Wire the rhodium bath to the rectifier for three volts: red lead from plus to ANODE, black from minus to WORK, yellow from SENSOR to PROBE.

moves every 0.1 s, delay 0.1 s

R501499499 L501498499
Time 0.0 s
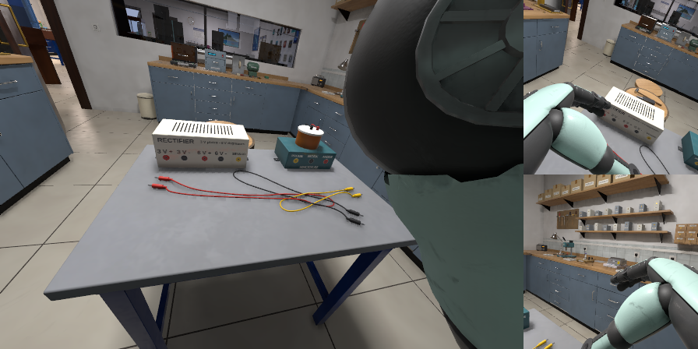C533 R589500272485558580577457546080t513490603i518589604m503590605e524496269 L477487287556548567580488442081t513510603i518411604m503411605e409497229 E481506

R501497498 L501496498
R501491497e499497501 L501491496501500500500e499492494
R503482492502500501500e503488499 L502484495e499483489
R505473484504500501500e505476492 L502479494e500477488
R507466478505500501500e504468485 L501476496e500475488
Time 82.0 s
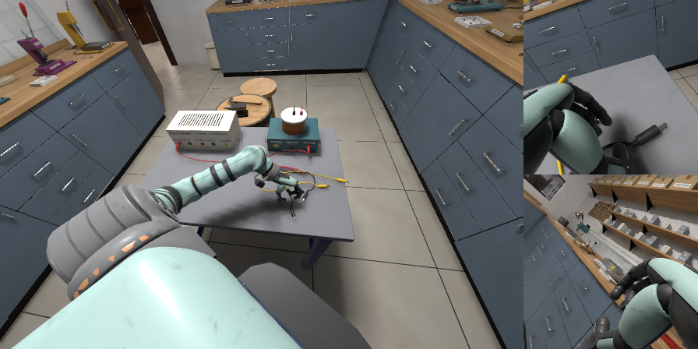C553 R641599256533579553556439556013t514521591i514558592m506536562e580614165 L516639325508589456401500483014t514480590i514444591m505463562e425606310 E540547

L501508482515495503500t500500501i499497501m500500501
L501509482514495502500
L501510487510497501500
L501511493505498501500i500499500
L500509497
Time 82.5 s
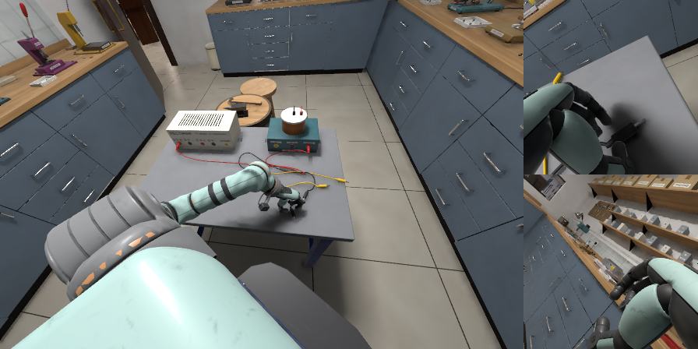C553 R641599256533578553556439556013t514521591i514558592m506536562e581615165 L517645318506597476403501476014t514479591i514442592m505463563e423611300 E540547

L499506498
hold
hold
hold
Lt501495500i501505500
hold
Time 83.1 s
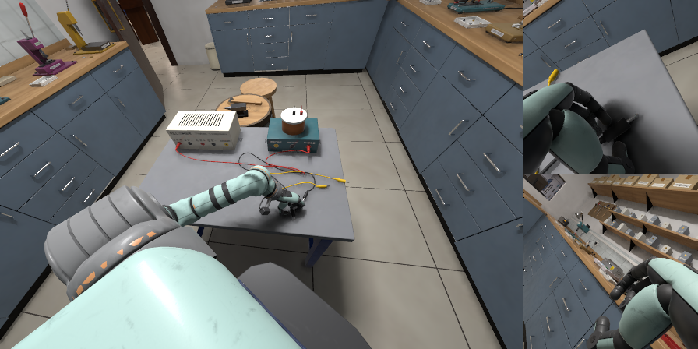C553 R641599256533578553556439556013t514521591i514558592m506536562e581614165 L517648318506597477403500475014t514479591i514442591m505463563e423612298 E540547

Li500505500
Li500505500
Li500505500
Lt500499500i501505500
Lt500498500i501505500
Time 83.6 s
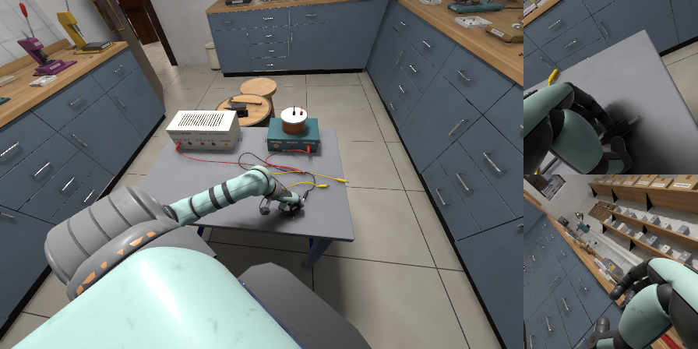C553 R641599256533578553556439556013t514521591i514558592m506536562e580614165 L517648318506597477403500475005t515474591i515450592m505463563e423612298 E540547

Lt500497500i501505500
Lt500501499i500501499
Lt500494496i501506495m500500498
Lt501486492i502513491m500500497
Lt502481489i503516488
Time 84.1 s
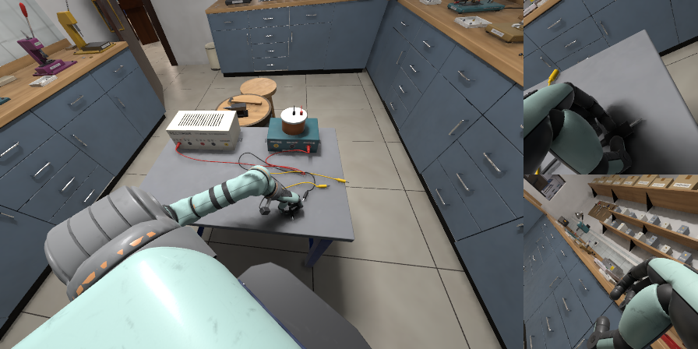C553 R641600256533579553556439556013t514521591i514558592m506536562e580614165 L517648318506597477403500475003t515473590i516453591m505463562e423612298 E540547

L500495500t502482490m500500497
L500487500t502481489i503518487m500500497
L499477500500497500500t501485492i502515491
L497468500500492501500t501490495i502511494m500500497e499496507
L490468504499485502500t500491496i501510494e494495502
